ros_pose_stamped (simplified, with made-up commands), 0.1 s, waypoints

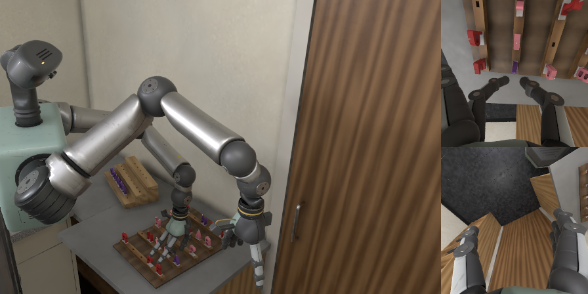R 501 -454 1296, 0 0 -100, 0 100 0, 126, tips 0 -75 145, 23 74 147, 0 74 147, -23 74 147. L 481 11 960, -6 -1 -100, 94 34 -6, 17, tips 0 18 145, 23 -102 130, 0 -17 146, -23 -100 132. Base. Camera 101 -1130 2006, 38 81 -45, 92 -40 5
right_pose: {position: {x: 0.5011, y: -0.4537, z: 1.2964}, orientation: {x: 0.000, y: -1.000, z: -0.001, w: 0.001}}
right_gripper: {position: 0.1261}
right_thumb: {thumb_x: 0.0000, thumb_y: -0.0753, thumb_z: 0.1451}
right_index: {index_x: 0.0230, index_y: 0.0736, index_z: 0.1467}
right_middle: {middle_x: 0.0000, middle_y: 0.0736, middle_z: 0.1467}
right_ring: {ring_x: -0.0230, ring_y: 0.0736, ring_z: 0.1467}
left_pose: {position: {x: 0.4813, y: 0.0108, z: 0.9598}, orientation: {x: -0.575, y: -0.817, z: 0.023, w: 0.020}}
left_gripper: {position: 0.0174}
left_thumb: {thumb_x: 0.0000, thumb_y: 0.0184, thumb_z: 0.1451}
left_index: {index_x: 0.0230, index_y: -0.1022, index_z: 0.1296}
left_middle: {middle_x: 0.0000, middle_y: -0.0167, middle_z: 0.1464}
left_ring: {ring_x: -0.0230, ring_y: -0.0999, ring_z: 0.1316}
base: {forward: 0.0000, left: 0.0000, turn_left: 0.000}

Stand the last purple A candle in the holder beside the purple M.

right_pose: {position: {x: 0.5013, y: -0.4525, z: 1.2967}, orientation: {x: 0.000, y: -1.000, z: -0.001, w: 0.000}}
left_pose: {position: {x: 0.4823, y: 0.0097, z: 0.9582}, orientation: {x: -0.579, y: -0.815, z: 0.023, w: 0.019}}
left_gripper: {position: 0.0177}
left_thumb: {thumb_x: 0.0000, thumb_y: 0.0191, thumb_z: 0.1450}
left_index: {index_x: 0.0230, index_y: -0.1024, index_z: 0.1292}
left_middle: {middle_x: 0.0000, middle_y: -0.0172, middle_z: 0.1463}
left_ring: {ring_x: -0.0230, ring_y: -0.1037, ring_z: 0.1278}
base: {forward: 0.0002, left: 0.0004, turn_left: -0.001}
